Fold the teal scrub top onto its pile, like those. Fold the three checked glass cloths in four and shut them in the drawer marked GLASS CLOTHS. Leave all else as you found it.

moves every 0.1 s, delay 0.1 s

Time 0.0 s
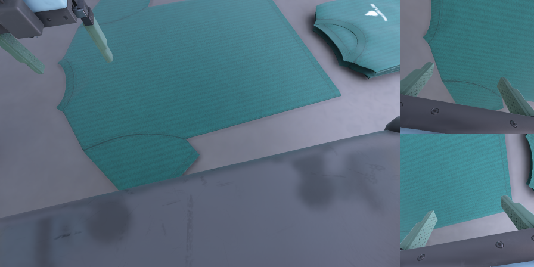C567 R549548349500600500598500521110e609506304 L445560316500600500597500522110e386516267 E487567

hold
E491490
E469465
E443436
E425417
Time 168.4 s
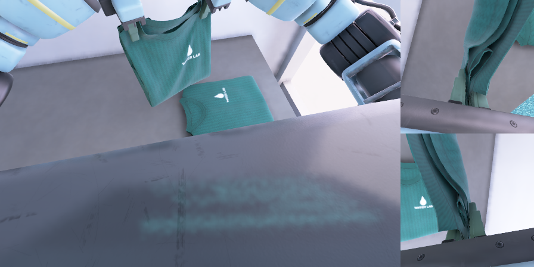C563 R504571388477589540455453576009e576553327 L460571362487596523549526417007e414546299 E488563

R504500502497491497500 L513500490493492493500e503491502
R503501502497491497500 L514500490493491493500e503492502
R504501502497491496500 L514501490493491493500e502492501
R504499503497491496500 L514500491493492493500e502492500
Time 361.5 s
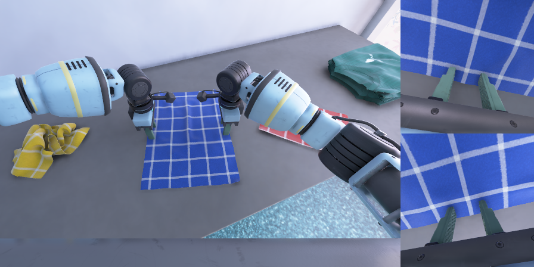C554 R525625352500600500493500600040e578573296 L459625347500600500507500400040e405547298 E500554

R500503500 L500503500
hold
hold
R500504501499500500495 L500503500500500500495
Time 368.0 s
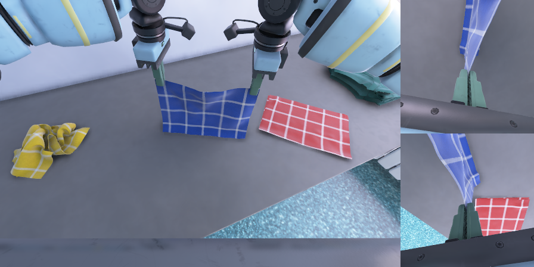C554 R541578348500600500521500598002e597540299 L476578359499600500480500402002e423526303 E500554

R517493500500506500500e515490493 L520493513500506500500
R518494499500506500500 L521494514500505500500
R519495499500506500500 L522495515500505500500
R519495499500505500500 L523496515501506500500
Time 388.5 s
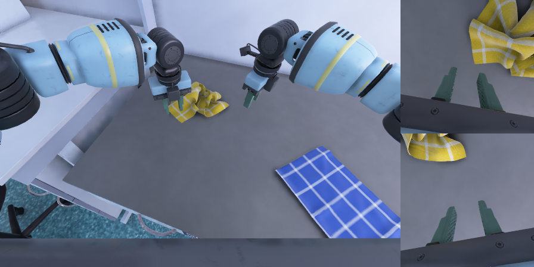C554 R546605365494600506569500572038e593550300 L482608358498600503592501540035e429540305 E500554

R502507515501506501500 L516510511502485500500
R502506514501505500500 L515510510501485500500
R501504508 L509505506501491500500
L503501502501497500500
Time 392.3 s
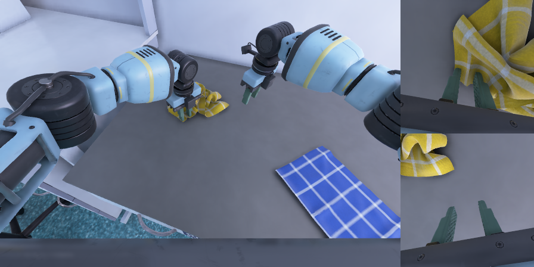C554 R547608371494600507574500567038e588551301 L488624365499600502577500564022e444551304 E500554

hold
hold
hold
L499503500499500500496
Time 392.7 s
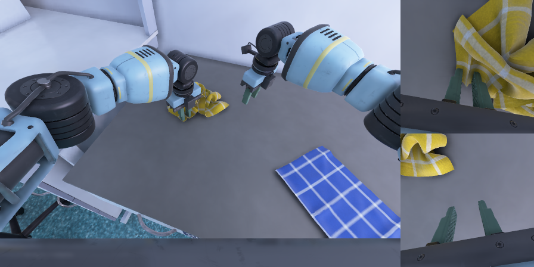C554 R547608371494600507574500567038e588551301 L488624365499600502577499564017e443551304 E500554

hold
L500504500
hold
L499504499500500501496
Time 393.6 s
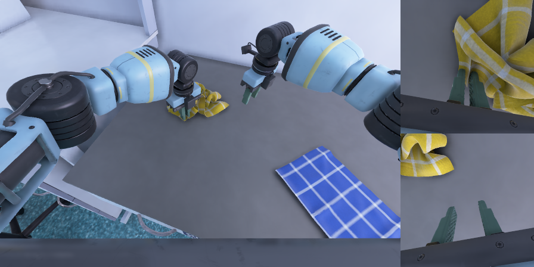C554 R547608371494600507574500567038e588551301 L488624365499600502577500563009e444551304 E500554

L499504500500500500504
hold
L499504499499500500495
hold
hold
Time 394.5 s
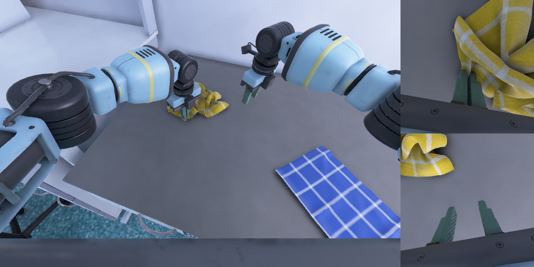C554 R547608371494600507574500567038e588551301 L488624365499600502577500564002e444551304 E500554

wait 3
R491501504500504500500 L496493499
R482502506499508499500 L492484498
R477503507 L490483498500502499500
R477504506500502500500 L490489496499505499500
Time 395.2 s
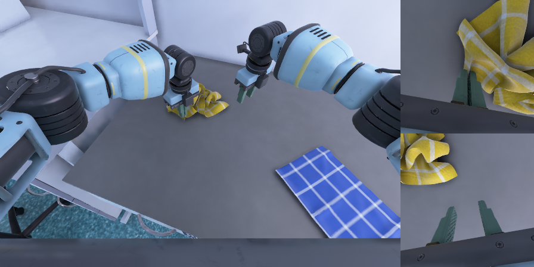C554 R540609373495600506579500561038e581551303 L485619364499600502578500563002e438548305 E500554

R477505506e475497504 L490492497499506500500
R477505506 L490494498500506501500
R476505506 L489496497500506500500
R477507505 L488498497500506500500
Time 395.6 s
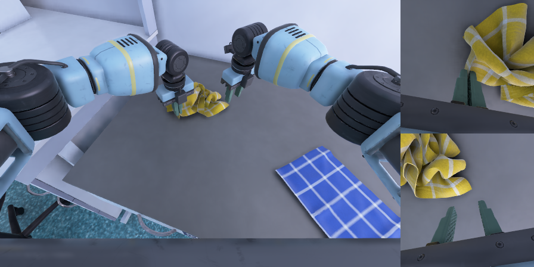C554 R530611376494600507579500561038e568550304 L480617363499600501583500555002e432546305 E500554

R485505504 L493499498
hold
hold
hold
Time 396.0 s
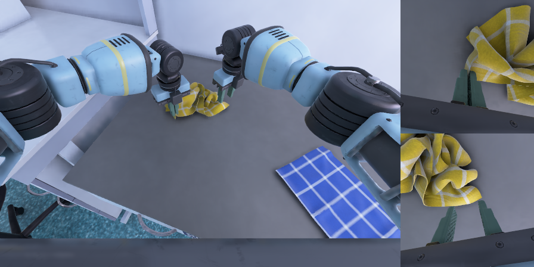C554 R526612377494600507579500561038e562550304 L479616362499600502585500553002e430546305 E500554

hold
R499507502501497500500
R499514503502495501500
R499517503502495502500
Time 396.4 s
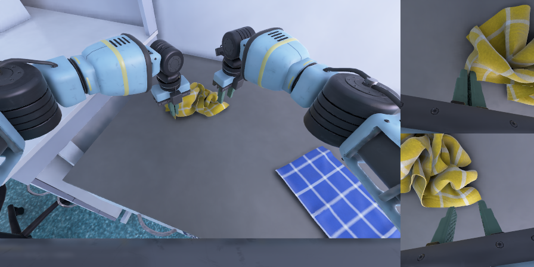C554 R526615378494599508577500564038e562552304 L479616362499600502585500553002e430546305 E500554

R499517503502496502500
R498517502
R499515501
R499510501
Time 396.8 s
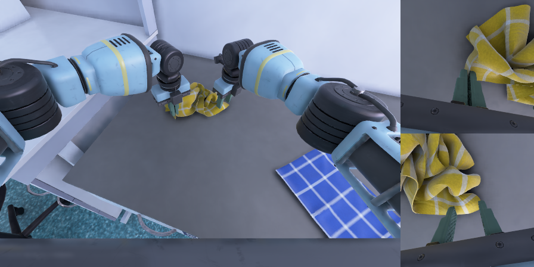C554 R526622379492599509574500567038e559556303 L479616362499600502585500553002e430546305 E500554

hold
hold
R500499500500500500497
hold
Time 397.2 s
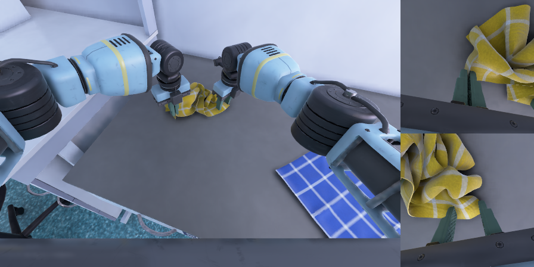C554 R526623379492599509574500567038e558556303 L479616362499600502585500553002e430546305 E500554

R500501500
R500503500
R499504500
R499503500
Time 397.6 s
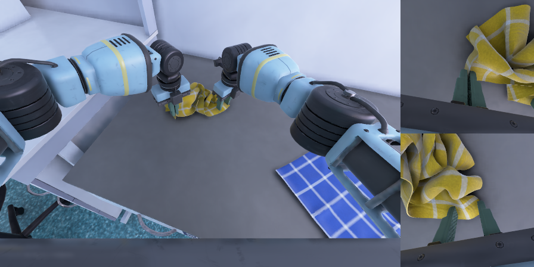C554 R526624379492599509574500567035e557556303 L479616362499600502585500553002e430546305 E500554

R500503500
R501503501
hold
R500503500
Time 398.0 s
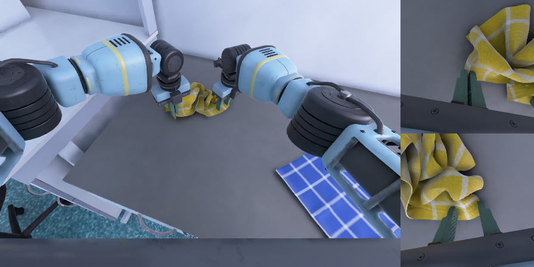C554 R525625379492599509574500567035e555556303 L479616362499600502585500553002e430546305 E500554

hold
hold
R500504500500500500496
hold
hold
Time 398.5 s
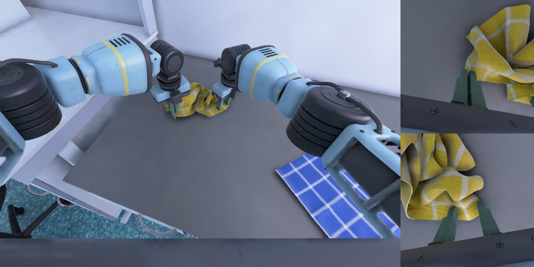C554 R525625379492599509574500567031e555556303 L479616362499600502585500553002e430546305 E500554

R501503500
R501503500500500500495
hold
R500504499
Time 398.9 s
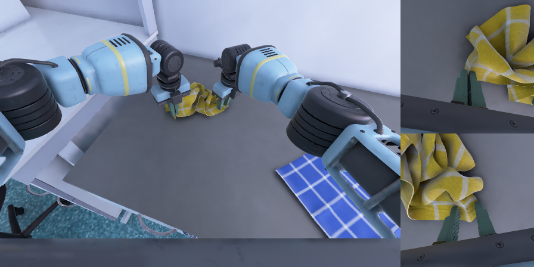C554 R525625379491599509574500567026e556556303 L479616362499600502585500553002e430546305 E500554

hold
R501504500500501500496
hold
hold
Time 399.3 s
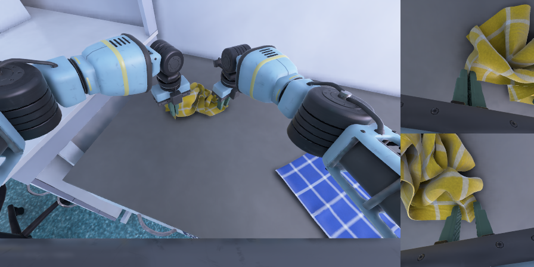C554 R525625379491599510575500566022e556556303 L479616362499600502585500553002e430546305 E500554

hold
R501504499500500499495
hold
hold
hold
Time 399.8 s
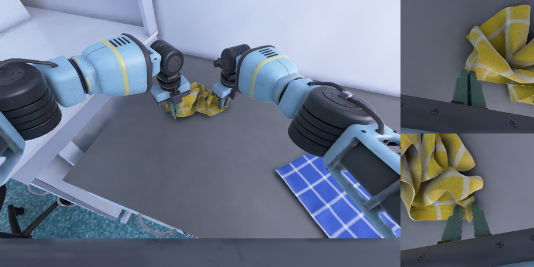C554 R525625379492599510575499566017e556556303 L479616362499600502585500553002e430546305 E500554

R501504500500500500496
hold
hold
hold
R501504500499500500496
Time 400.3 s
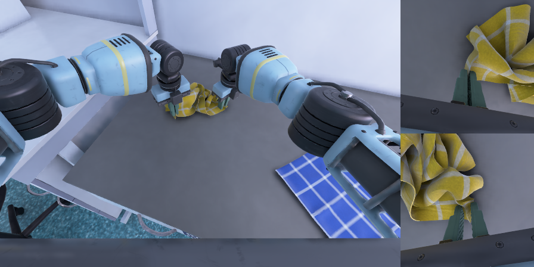C554 R525625379492599510575499567013e556556303 L479616362499600502585500553002e430546305 E500554

hold
hold
hold
R501503499500500500497
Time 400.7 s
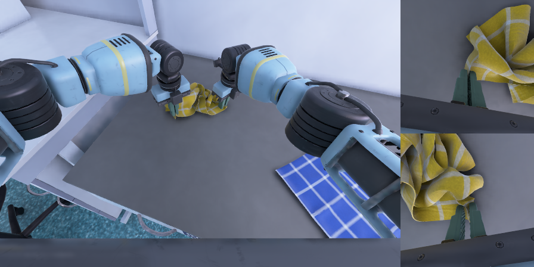C554 R525625379492599509575500567009e555556303 L479616362499600502585500553002e430546305 E500554

hold
R501504500500500500504
hold
R500504499500500500495
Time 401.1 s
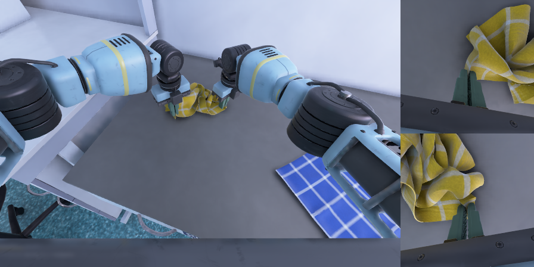C554 R525625379491599510575500567005e556556303 L479616362499600502585500553002e430546305 E500554

hold
hold
hold
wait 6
R500491501500501499500 L501495493501501501500
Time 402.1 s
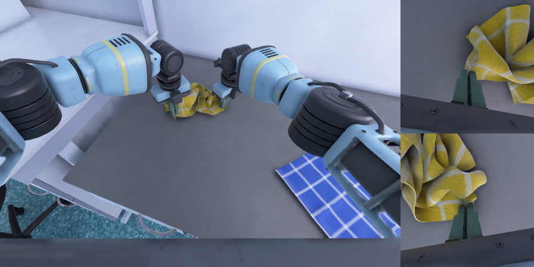C554 R525625379491599510575500567002e556556303 L479616362499600502585500553002e430546305 E500554

R499479503500503499500 L503490486503501502500
R500471504500504499500 L501486484505500502500e484484499
R500471501499504499500 L500485485504500502500
R500471500500504499500 L498483489503501502500
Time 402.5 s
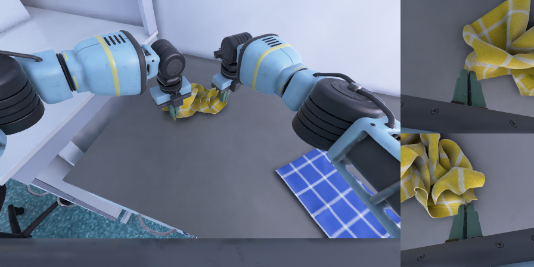C554 R525614380493599510578499563002e558551304 L480611356496600508585499552002e424540304 E500554

R501473500500506499500 L496483491502502502500
R504473498500508500500 L494480492501504501500
R506474495499508501500 L490478493500506500500
R508474494499509501500 L488476495500507500500
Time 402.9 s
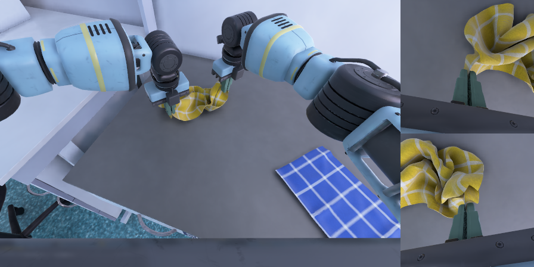C554 R527602379495599511584499554002e564546305 L477602352495599510588500547002e418535303 E500554

R509475492500510500500 L486474497500507500500
R510475491500509500500e523488500 L484473499499507500500e484483495
R510475492499509501500e520486499 L484472500499506500500
R509475493499509501500 L484472501500506501500
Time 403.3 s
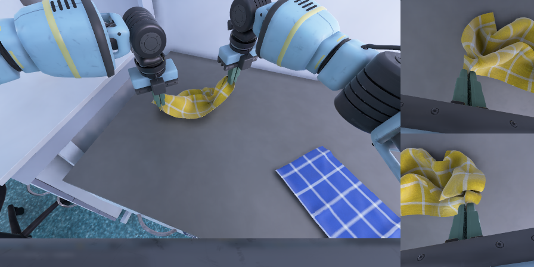C554 R531590376496599511591499541002e574541305 L470590351496599511592500538002e411528300 E500554

R507476494499509500500 L485473502500507501500
R504475497500509500500 L486474504500506500500
R501476499500507500500 L487475505499505500500
R501475500499506500500 L488475507499505500500
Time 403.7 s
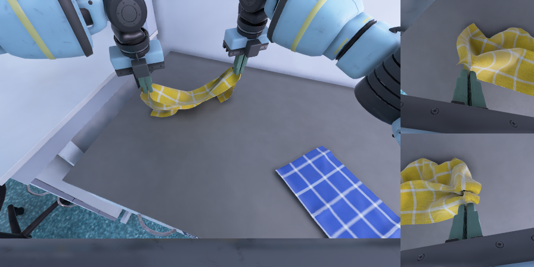C554 R533579374497599511595500530002e577536305 L464578353497599511596500529002e406524298 E500554

R500476500499506500500 L489476508500505500500
R499476500500505500500 L489476509500505500500
R499476500500505499500 L490476510500505500500e501489498
R500476501499505500500 L490476511499505501500e506488500
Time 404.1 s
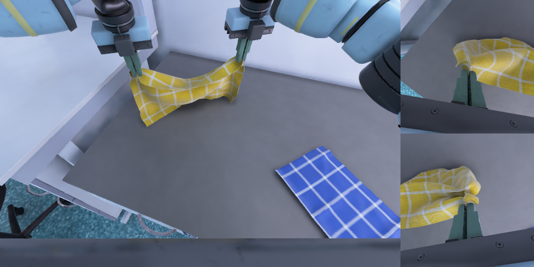C554 R533569374498599511598500522002e574530305 L459568357498599511598500522002e406520297 E500554

R499476501499505500500 L490476513499505501500e507490500
R498477501500505500500 L490477514500505500500e508491502
R498475502500505499500 L491475516500505500500e510491501
R498476502500505499500 L492476517500505500500e514492503
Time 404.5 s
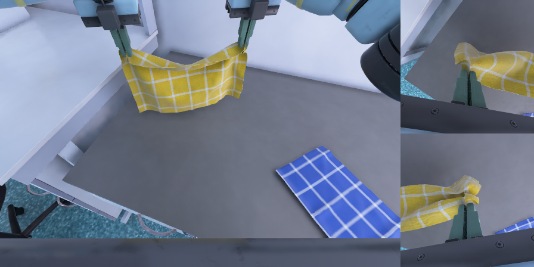C554 R532559374498599510599500515002e570526304 L455558362498599510599500515002e408516297 E500554

R497479503500504500500 L492479517500504500500e515492503
R498486502500503500500 L495486511500503500500
hold
hold
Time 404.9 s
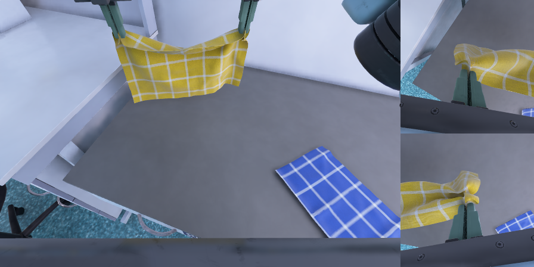C554 R531552375499600510600500510002e563520304 L453551368499600509600500510002e414513298 E500554

hold
hold
hold
hold
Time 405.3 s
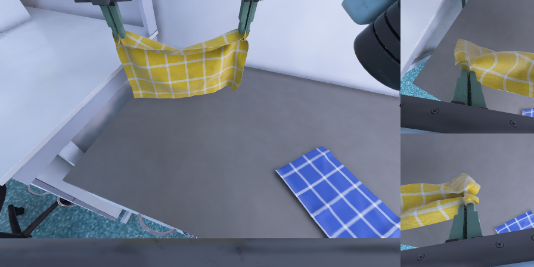C554 R531552375499600510600500510002e564520304 L453551368499600509600500510002e414513298 E500554

hold
hold
hold
hold
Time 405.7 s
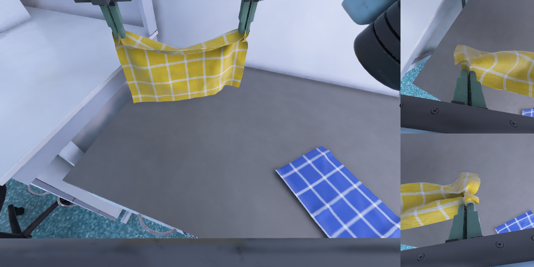C554 R531552375499600510599500510002e563520304 L453551368499600509600500510002e414513298 E500554

hold
hold
hold
hold
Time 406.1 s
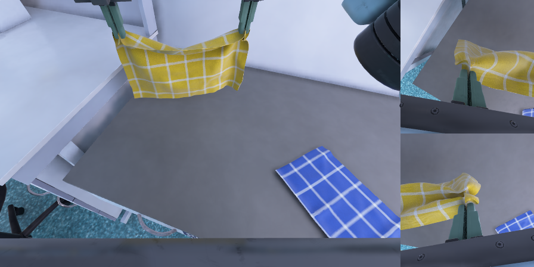C554 R531552375499600510599500510002e564520304 L452551368499600509600500510002e414513298 E500554

hold
hold
hold
hold
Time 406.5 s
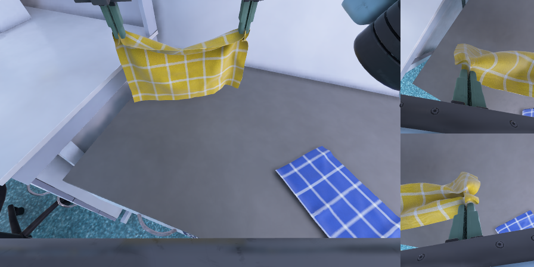C554 R531552375499600510599500510002e564520304 L452551368499600509600500510002e414513298 E500554

hold
hold
hold
R501502499 L499503499
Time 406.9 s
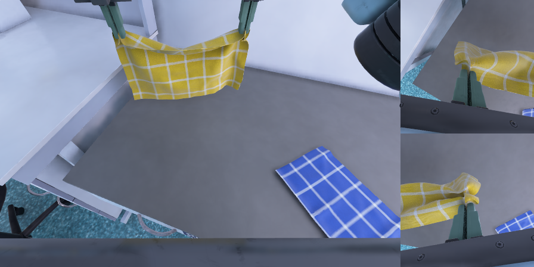C554 R531552375499600510599500510002e564520304 L452551368499600509600500510002e414513298 E500554

R502505498 L499506497
R503507497 L499508495
R502506496500500501500 L499507494
R502506494 L498507493
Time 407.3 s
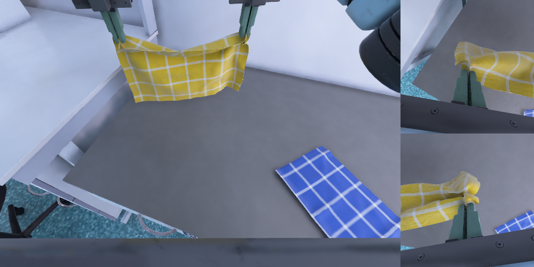C554 R532554374499600510599500510002e567521304 L452554366499600509600500510002e412514298 E500554

R502506493 L498508493
R502507492 L499508491501499500500
R502507490 L500507490
R503507487 L500507487
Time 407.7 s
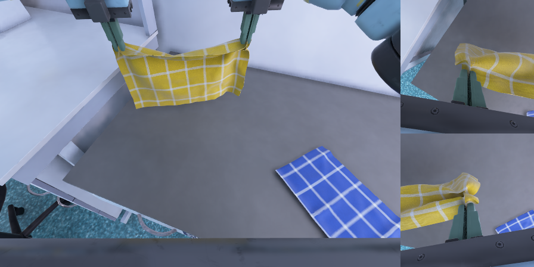C554 R533557371499599510599500510002e573524304 L451557362499599511599500511002e407516296 E500554

R503508484501500500500 L501508484
R502508483e523505496 L502508483500501500500
R501508483e520505496 L502508483501501500500e487501494
R501508483500500501500 L502508483e489499494
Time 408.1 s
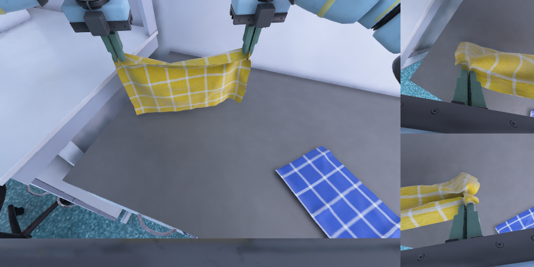C554 R534561363499599511599500510002e584528303 L452561355499599512600500510002e400517293 E500554

R501509484 L502508484
R502509485 L502509485501500500500
R502509486501500500500 L502509486
R501509486 L501509486
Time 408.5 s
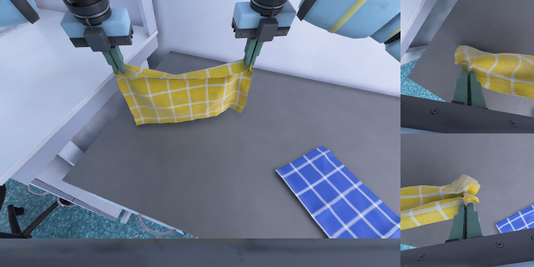C554 R534565356498599513599500510002e591532301 L453565348498599513599500510002e396518291 E500554

R501509487 L501510486500500500500
R502510487501500500500 L501510487501500500500
R502511486 L502510487
R502510486 L502510487501500500500
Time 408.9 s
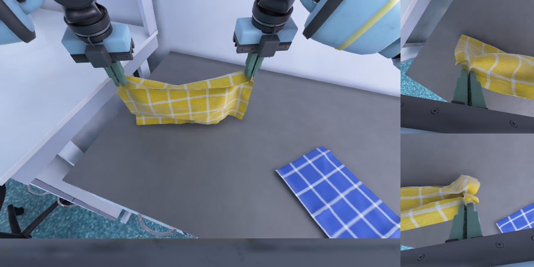C554 R535569350498599514599500510002e596535299 L454569342498599514599500510002e392520289 E500554

R501510487501500500500 L501510487
R501511487 L501511486
R502511487 L501511487501500500500e494502496
R502511487 L501511487e494502496
